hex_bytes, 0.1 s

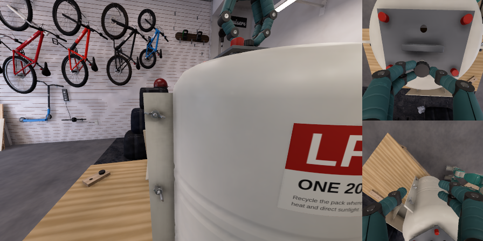R 447 -127 154, -1 100 1, -46 1 -89, 60, tips 0 -39 146, 12 38 146, -12 37 147. L 139 -115 294, 6 100 -1, -99 6 -16, 21, tips 0 20 145, 12 -19 146, -12 -18 146. Base. Head 34 12. Camera 1063, 0 21 98, 100 0 0

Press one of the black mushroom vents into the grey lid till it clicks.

80080080080080080086C8008008008008008008008008007FD80483A7F27FD7F6F298008388208007D48138007D4819800800800800800
